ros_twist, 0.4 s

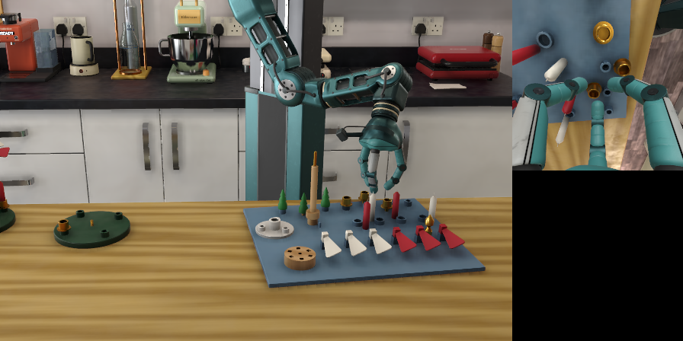R 69 457 76, 1 -1 -100, -96 -29 0, 31, tips 0 -24 152, 21 12 152, -21 12 152. Base. Camera 1216 1168 600, -68 -65 -35, -69 72 1

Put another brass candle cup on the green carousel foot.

twist: {linear: {x: -0.030, y: 0.049, z: -0.040}, angular: {x: 0.01, y: 0.00, z: 0.06}}
gripper: {position: 0.031}
thumb: {thumb_x: 0.000, thumb_y: 0.000, thumb_z: 0.000}
index: {index_x: 0.000, index_y: 0.000, index_z: 0.000}
middle: {middle_x: 0.000, middle_y: 0.000, middle_z: 0.000}
cmd_vel: {linear: {x: 0.000, y: 0.000}, angular: {z: 0.000}}
